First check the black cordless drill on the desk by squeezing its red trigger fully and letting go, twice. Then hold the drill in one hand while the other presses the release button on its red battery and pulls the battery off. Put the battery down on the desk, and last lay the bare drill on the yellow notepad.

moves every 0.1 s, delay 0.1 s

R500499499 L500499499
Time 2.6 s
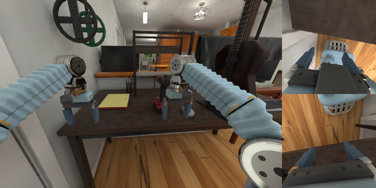C520 R539565344500600500400500491094e563546279 L438565335500600500600500508094e424547268

R500496499 L500496499
R500490499e500492501 L500490499e500492501
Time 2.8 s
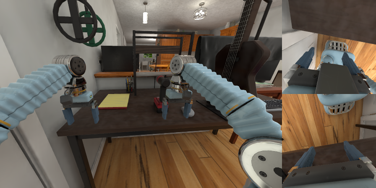C520 R539565344500600500400500491094e563546279 L438565335500600500600500509094e424547268

R500482499e500483500 L500482499e500483501
R500474499e499477501 L500474499e501477501
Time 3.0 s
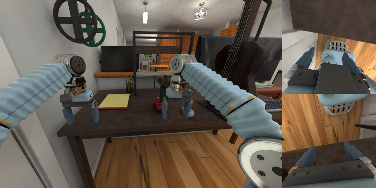C520 R539565344500600500400500491094e563546279 L438565335500600500600500508094e424547268

R500470499e497477503 L500470499e502477504
R500471500e498478504 L500471500e502478504
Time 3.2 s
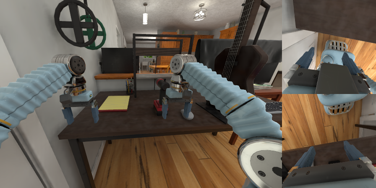C520 R539563344500600500400500491094e562548280 L438564335500600500600500509094e425548268

R500475500e499477501 L500475500e500477502
R500475499e500476501 L500475499e500476500
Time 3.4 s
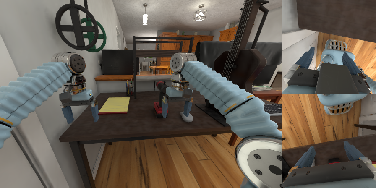C520 R539563344500600500400500491094e562547280 L438564335500600500600500509094e425547269

R500475499e500476500 L500475499e500476500
R501475499e500476500 L500475499e500476500
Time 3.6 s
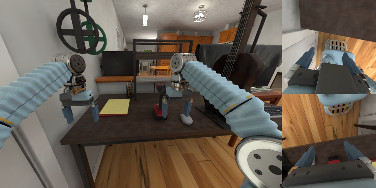C520 R539563344500600500400500491094e562547280 L438564335500600500600500509094e425547269

R500479499e502476498 L501479499e499476498
R500486499e503480497 L500486499e498480496
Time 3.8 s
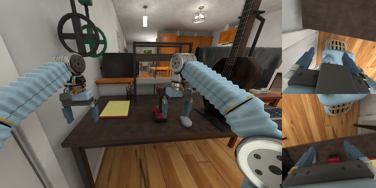C520 R539564344500600500400500491094e562548280 L438564335500600500600500508094e425548268

hold
hold
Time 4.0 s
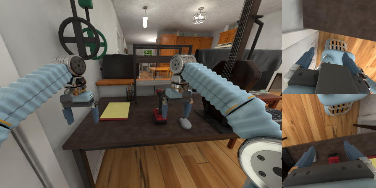C520 R539565344500600500400500491094e563546279 L438566335500600500600500509094e424547267

hold
L501498499
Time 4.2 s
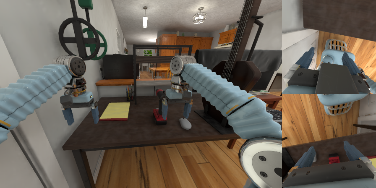C520 R539565344500600500400500491094e563546279 L438565335500600500600500509094e424547267

hold
L502499500
L507501503501499497500
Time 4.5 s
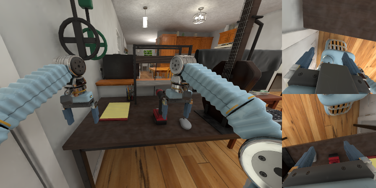C520 R539565344500600500400500491094e563546279 L438565335500600500600500509094e424547268

L516504508501498494500
L530508515501495489500
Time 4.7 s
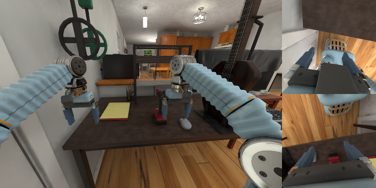C520 R539565344500600500400500491094e563546279 L440566336502600500600498509094e424547268

L543511522501493484500
L554512526501490479500
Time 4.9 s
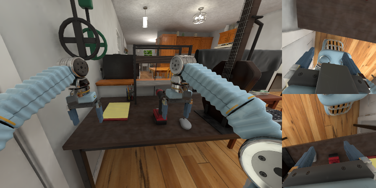C520 R539565344500600500400500491094e563546279 L448569341513599501598487514094e425547271

L559512526499488477500
L563509526497486475500
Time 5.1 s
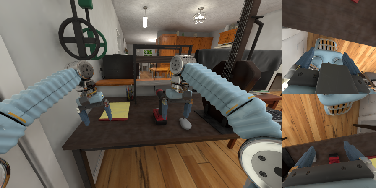C520 R539565344500600500400500491094e563546279 L460572346527596502594473522094e426548274

L563506525495485474500
L561502523492483473500
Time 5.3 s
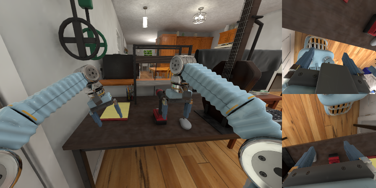C520 R539565344500600500400500491094e563546279 L472573351543590502586459531094e427549278

L559499522490482472500
L554496522488482473500
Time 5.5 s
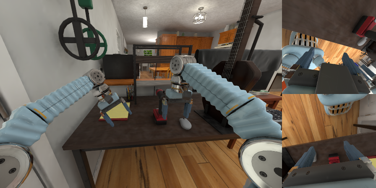C520 R539565344500600500400500491094e563546279 L481574354554584502576450541094e428551281

L551494521486482474500
L546492521484482475500
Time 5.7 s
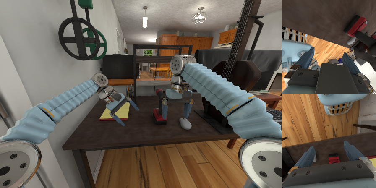C520 R539565344500600500400500491094e563546279 L491573358567574503561442554094e429552284

L541491521483482476500
L536490522481482477500
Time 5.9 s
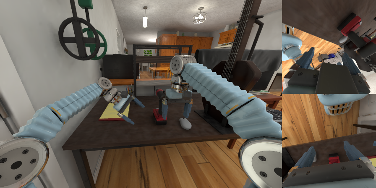C520 R539565344500600500400500491094e563546279 L500572362578563503545441567094e430553287

L532490523480482478500
L528490523479483479500
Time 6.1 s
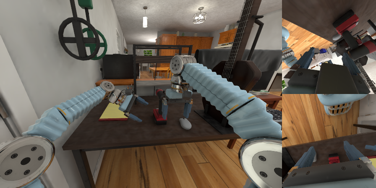C520 R539565344500600500400500491094e563546279 L509570368587548506523447581094e431555289

L524491524479483479500
L520492525478483480500
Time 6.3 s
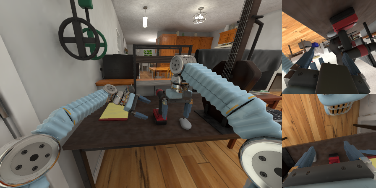C520 R539565344500600500400500491094e563546279 L514568372592538510508457590094e432556292

L517494526477483480500
L514496525477485481500
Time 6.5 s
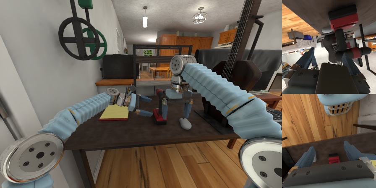C520 R539565344500600500400500491094e563546279 L516568376594530514496468595094e432558294

L510498524479486483500
L507498519483489487500
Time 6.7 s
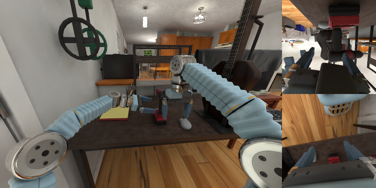C520 R539565344500600500400500491094e563546279 L520567382596519521481488598094e432559296

L504499513489493492500
L502499506495497496500
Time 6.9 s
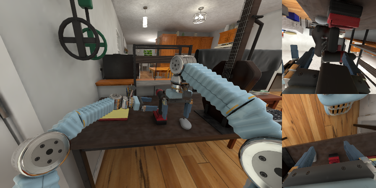C520 R539565344500600500400500491094e563546279 L521568385596515524476498597094e433560297

hold
hold
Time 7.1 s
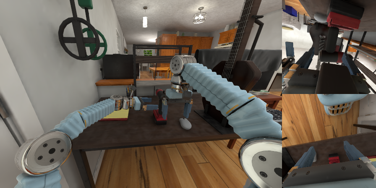C520 R539565344500600500400500491094e563546279 L521568386596514525475500597094e433560298

hold
hold
hold
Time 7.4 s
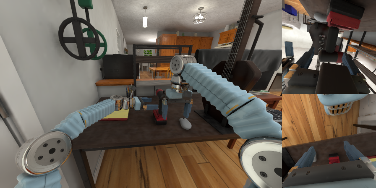C520 R539565344500600500400500491094e563546279 L521568386596514525475500597094e433560298

L499497498
L499496497
hold
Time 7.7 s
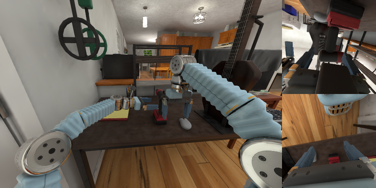C520 R539565344500600500400500491094e563546279 L521567386596514525475500597094e433560297

hold
hold
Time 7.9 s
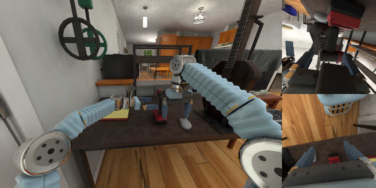C520 R539565344500600500400500491094e563546279 L521567385596514525475500597094e433560297

L503499503500502500500
L508501507500504499500
L516503513499508499500
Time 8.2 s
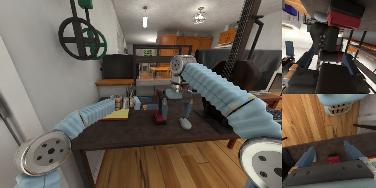C520 R539565344500600500400500491094e563546279 L522567387596514523477500597094e434562300

L522504516500511499495
L526506515500510500500
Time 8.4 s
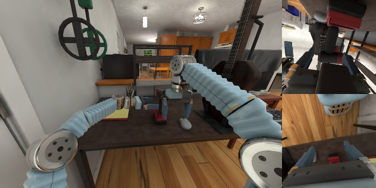C520 R539565344500600500400500491094e563546279 L526568390598514516484500599089e439567306

L527506512500507500495
L526503506500504500500
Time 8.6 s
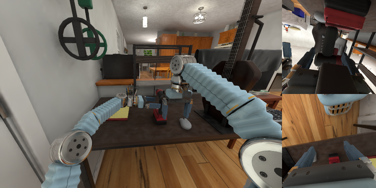C520 R539565344500600500400500491094e563546279 L530570392598514511489501599084e446574312

L523502503
L517500501
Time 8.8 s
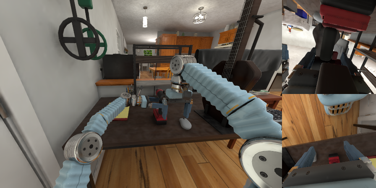C520 R539565344500600500400500491094e563546279 L536571393599514508491501600084e451577314

L511500500
L505499500
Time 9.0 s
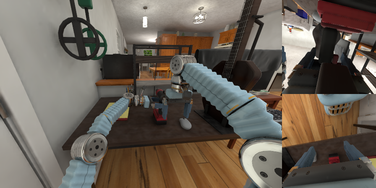C520 R539565344500600500400500491094e563546279 L539571394599514509491501600084e453578315

hold
hold
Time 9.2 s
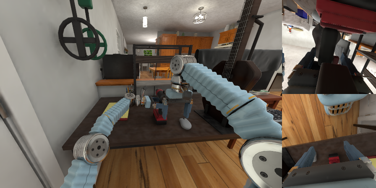C520 R539565344500600500400500491094e563546279 L539571394599514509491501600084e453579315

L499498498500500500460
L499498498500500500460
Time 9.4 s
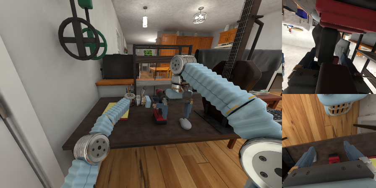C520 R539565344500600500400500491094e563546279 L539571394599514509491501600084e453579315

L499498499500500500460
L499499499500500500460
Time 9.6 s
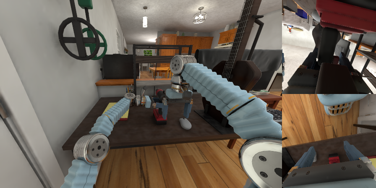C520 R539565344500600500400500491094e563546279 L539571394599514508491501600060e453578315

L499499500500500499490
L499499500500500499490
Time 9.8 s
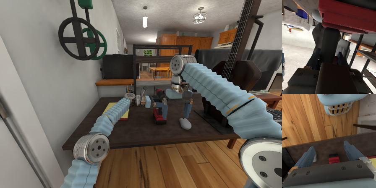C520 R539565344500600500400500491094e563546279 L539571394599514508491501600057e453578315

L499499500500500500490
hold
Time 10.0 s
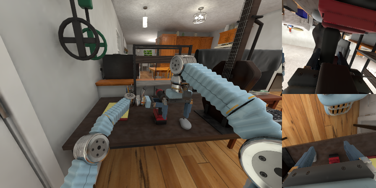C520 R539565344500600500400500491094e563546279 L539571394599514508491501600057e453578315

hold
hold
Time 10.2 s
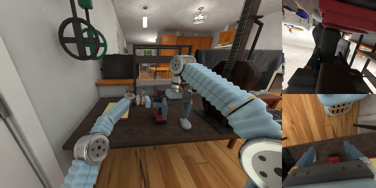C520 R539565344500600500400500491094e563546279 L539571394599514508492501600057e453579315

hold
hold
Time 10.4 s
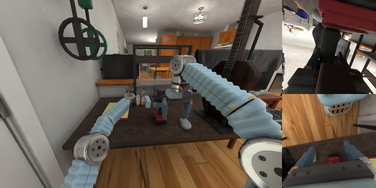C520 R539565344500600500400500491094e563546279 L539571394599514508492501600057e453579315

hold
hold
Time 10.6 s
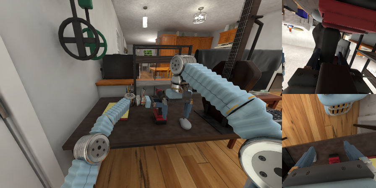C520 R539565344500600500400500491094e563546279 L539571394599514508492501600057e453579315

hold
L499499500500500500519
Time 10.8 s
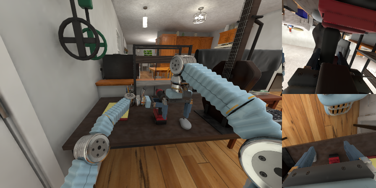C520 R539565344500600500400500491094e563546279 L539571394599514508492501600057e453579315

hold
hold
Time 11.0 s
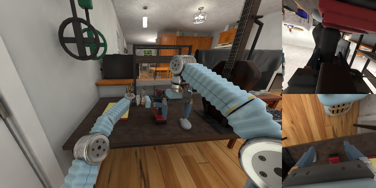C520 R539565344500600500400500491094e563546279 L539571394599514508491501600073e453579315

hold
hold
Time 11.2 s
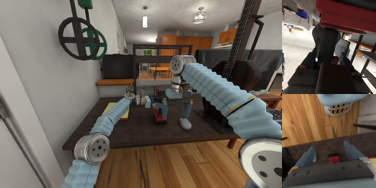C520 R539565344500600500400500491094e563546279 L539571394599514508491501600076e453579315

hold
L500498498500500500460
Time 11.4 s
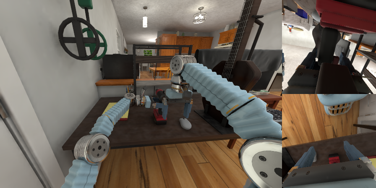C520 R539565344500600500400500491094e563546279 L539571394599514508492501600076e453579315

L500498498501500500460
L499498499501500500460
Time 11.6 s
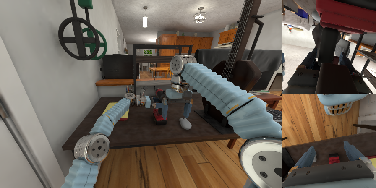C520 R539565344500600500400500491094e563546279 L539571394599514508492501600060e453579315

L499498500500499500490
L499498500500499500490
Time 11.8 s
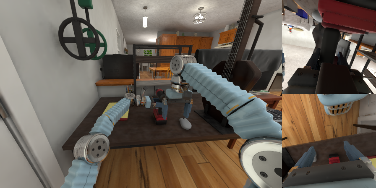C520 R539565344500600500400500491094e563546279 L539571394599514508492501600057e453579315

L499498500500500500490
L498498500500500500490
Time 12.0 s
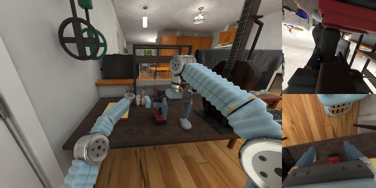C520 R539565344500600500400500491094e563546279 L539571394599514509491501600057e453579315

hold
hold
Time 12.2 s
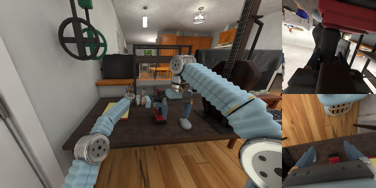C520 R539565344500600500400500491094e563546279 L539571394599514508492501600057e453579315

hold
hold
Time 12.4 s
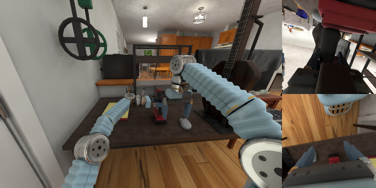C520 R539565344500600500400500491094e563546279 L539571394599514508492501600057e453579315

hold
hold
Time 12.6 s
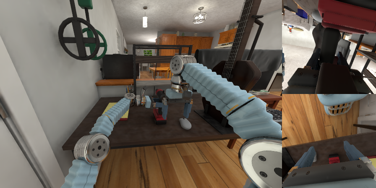C520 R539565344500600500400500491094e563546279 L539571394599514508492501600057e453579315

hold
hold
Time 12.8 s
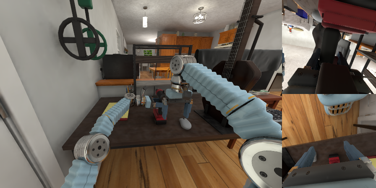C520 R539565344500600500400500491094e563546279 L539571394599514508492501600057e453579315

hold
hold
